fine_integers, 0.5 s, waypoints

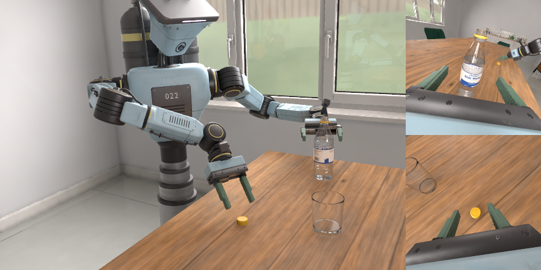R 529 114 820, 69 18 -71, 25 -97 0, 64. L 268 495 885, 90 -41 -13, -41 -91 0, 110. Camera 1469 -148 1295, -94 17 -28, 20 98 -6
52872,11441,82039,-27924,-3514,-11611,6392,26772,49550,88470,21305,-4595,18617,11000

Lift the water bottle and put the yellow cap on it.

53331,11517,79885,-27977,-3394,-11514,5332,30506,47996,87306,21306,-4585,18620,10141
